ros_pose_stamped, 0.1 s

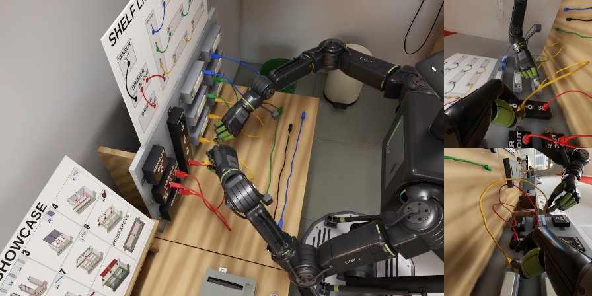R 630 -34 124, 72 15 -67, -6 99 15, 9, tips 15 30 124, 15 64 125, 6 43 74, -10 40 66, -21 39 59. L 594 137 217, 71 -20 -68, -3 95 -31, 1, tips 15 -35 125, 16 -57 126, 7 -45 62, -10 -43 55, -22 -42 51. Base. Camera 365 675 1066, 20 -56 -80, -96 -28 -5
right_pose: {position: {x: 0.6305, y: -0.0341, z: 0.1240}, orientation: {x: -0.001, y: 0.915, z: 0.080, w: 0.395}}
right_gripper: {position: 0.0090}
right_thumb: {thumb_x: 0.0147, thumb_y: 0.0296, thumb_z: 0.1240}
right_index: {index_x: 0.0151, index_y: 0.0642, index_z: 0.1254}
right_middle: {middle_x: 0.0063, middle_y: 0.0431, middle_z: 0.0739}
right_ring: {ring_x: -0.0099, ring_y: 0.0400, ring_z: 0.0659}
right_little: {little_x: -0.0212, little_y: 0.0393, little_z: 0.0595}
left_pose: {position: {x: 0.5937, y: 0.1370, z: 0.2171}, orientation: {x: -0.072, y: 0.914, z: -0.140, w: 0.375}}
left_gripper: {position: 0.0014}
left_thumb: {thumb_x: 0.0148, thumb_y: -0.0348, thumb_z: 0.1247}
left_index: {index_x: 0.0158, index_y: -0.0572, index_z: 0.1258}
left_middle: {middle_x: 0.0068, middle_y: -0.0451, middle_z: 0.0622}
left_ring: {ring_x: -0.0100, ring_y: -0.0429, ring_z: 0.0554}
left_little: {little_x: -0.0222, little_y: -0.0424, little_z: 0.0506}
base: {forward: 0.0000, left: 0.0000, turn_left: 0.000}

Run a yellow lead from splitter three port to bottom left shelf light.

right_pose: {position: {x: 0.5926, y: -0.0439, z: 0.1397}, orientation: {x: 0.023, y: 0.919, z: 0.055, w: 0.390}}
right_gripper: {position: 0.0000}
right_thumb: {thumb_x: 0.0157, thumb_y: 0.0416, thumb_z: 0.1210}
right_index: {index_x: 0.0171, index_y: 0.0512, index_z: 0.1213}
right_middle: {middle_x: 0.0063, middle_y: 0.0431, middle_z: 0.0719}
right_ring: {ring_x: -0.0099, ring_y: 0.0410, ring_z: 0.0639}
right_little: {little_x: -0.0212, little_y: 0.0393, little_z: 0.0575}
left_pose: {position: {x: 0.6034, y: 0.1183, z: 0.2030}, orientation: {x: -0.063, y: 0.914, z: -0.131, w: 0.379}}
left_gripper: {position: 0.0004}
left_thumb: {thumb_x: 0.0174, thumb_y: -0.0507, thumb_z: 0.1193}
left_index: {index_x: 0.0188, index_y: -0.0412, index_z: 0.1197}
left_middle: {middle_x: 0.0068, middle_y: -0.0452, middle_z: 0.0626}
left_ring: {ring_x: -0.0102, ring_y: -0.0430, ring_z: 0.0552}
left_little: {little_x: -0.0216, little_y: -0.0420, little_z: 0.0506}
base: {forward: 0.0001, left: 0.0000, turn_left: 0.000}
